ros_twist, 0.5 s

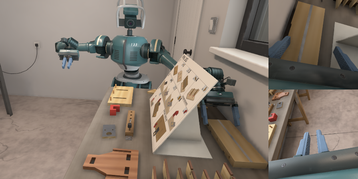R 490 -240 984, 81 29 -51, 34 -94 0, 18. L 689 566 898, 70 16 -69, 23 -97 0, 110. Base. Camera 1320 368 1240, -90 -22 -37, -25 97 5

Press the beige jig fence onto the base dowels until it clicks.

right_twist: {linear: {x: 0.000, y: 0.000, z: 0.000}, angular: {x: 0.00, y: 0.00, z: 0.00}}
right_gripper: {position: 0.018}
left_twist: {linear: {x: 0.012, y: 0.050, z: -0.041}, angular: {x: 0.11, y: 0.03, z: 0.10}}
left_gripper: {position: 0.110}
cmd_vel: {linear: {x: 0.000, y: 0.000}, angular: {z: 0.000}}
